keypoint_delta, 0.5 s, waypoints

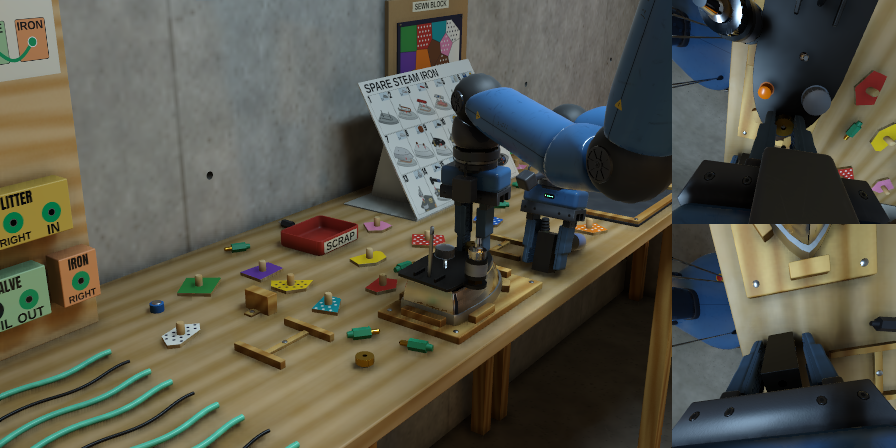R 341 513 1284, -15 97 -18, -77 0 64, 46. L 204 445 1184, 0 100 -1, -81 1 58, 22. Base. Camera 536, -1 33 95, 100 2 0

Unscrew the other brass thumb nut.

R500500500 L500499500478500465522501536 B500500500
